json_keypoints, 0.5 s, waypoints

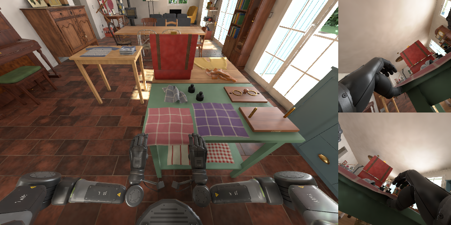R 421 -110 18, 94 1 -35, 35 0 94, 45, tips 15 17 125, 21 76 125, 4 77 125, -12 78 122, -27 80 109. L 422 116 19, 94 -2 -34, -34 1 -94, 45, tips 15 -16 124, 21 -76 126, 4 -77 125, -12 -78 122, -27 -79 109. Base. Head 0 40. Camera 121 0 528, 70 0 -71, 0 -100 0
{"right": {"points": [308.7, -111.4, 60.0, 410.0, -109.8, -12.0, 432.5, -109.8, 49.0], "thumb": [15.1, 16.7, 124.8], "index": [21.0, 76.4, 125.1], "middle": [4.1, 77.0, 125.3], "ring": [-12.4, 77.8, 121.7], "little": [-27.1, 79.7, 109.4]}, "left": {"points": [309.7, 118.8, 60.2, 411.1, 116.6, -11.9, 433.6, 116.0, 49.5], "thumb": [14.7, -16.4, 124.3], "index": [20.9, -76.4, 125.6], "middle": [4.1, -77.1, 125.3], "ring": [-12.4, -77.6, 121.7], "little": [-27.2, -79.4, 109.4]}, "base": [0.0, 0.0, 0.000], "head": [-0.001, 0.699]}

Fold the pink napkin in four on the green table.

{"right": {"points": [308.1, -111.5, 64.6, 409.6, -109.7, -7.1, 431.9, -109.8, 53.7], "thumb": [15.4, 16.2, 124.7], "index": [20.9, 76.6, 125.1], "middle": [4.1, 76.1, 124.6], "ring": [-12.5, 77.6, 121.7], "little": [-27.2, 79.4, 109.1]}, "left": {"points": [309.2, 119.0, 64.8, 410.7, 116.8, -7.1, 433.1, 116.2, 54.2], "thumb": [14.6, -16.7, 124.3], "index": [20.9, -75.8, 125.6], "middle": [4.1, -77.0, 125.4], "ring": [-12.4, -77.0, 121.7], "little": [-27.2, -79.3, 109.4]}, "base": [0.1, -0.1, 0.000]}
